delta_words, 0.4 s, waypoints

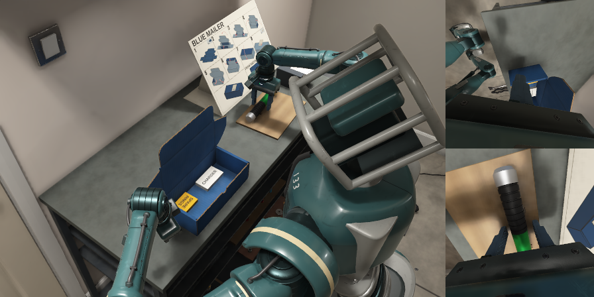R 157 950 1196, -1 100 0, -86 -1 51, 52. L -129 849 580, 7 92 38, -57 -27 77, 0. Base. Camera 979, 1 70 71, 100 -1 0

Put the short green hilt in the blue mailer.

R right 0 cw 1 close 6 L right 1 down 1 B499499500
